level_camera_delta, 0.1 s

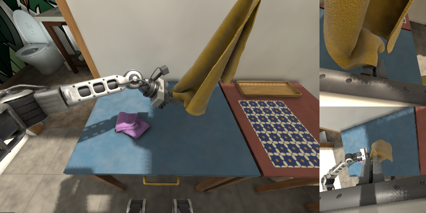R 199 -16 326, -28 88 37, 96 29 4, 4. L 83 368 332, 84 54 -1, -1 0 -100, 3. Base. Head 0 50. Camera 623, 0 77 64, 100 0 0

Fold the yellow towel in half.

R530525482495499503497 L462466486500500522497 B500500500 E500500
